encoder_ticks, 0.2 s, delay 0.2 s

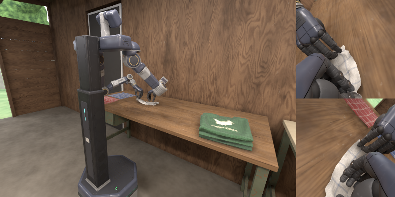R joints 30 48 -63 65 79 -89 -87, 477 -101 853, 0 1 -100, -35 94 1, 22, tips 15 28 124, 21 66 125, 4 65 125, -13 66 122, -28 68 110. L joints 18 18 -34 93 41 -84 -51, 437 34 861, 1 -3 -100, -29 96 -3, 0, tips 14 -35 126, 21 -47 125, 4 -48 126, -13 -47 122, -28 -49 110. Torso joints 625. Base. Camera -634 -905 1243, 77 58 -26, 61 -79 2
2392,2595,1335,2784,2947,1033,1057,22,15,28,124,21,66,125,4,65,125,-13,66,122,-28,68,110,2251,2253,1658,3108,2519,1092,1462,0,14,-35,126,21,-47,125,4,-48,126,-13,-47,122,-28,-49,110,625,0,0,2048

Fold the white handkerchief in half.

2388,2596,1331,2780,2942,1033,1046,37,15,19,124,21,74,125,4,74,125,-13,75,122,-28,77,109,2251,2253,1658,3108,2519,1092,1462,0,16,-52,120,20,-41,122,4,-43,123,-13,-48,122,-28,-49,110,625,0,0,2048
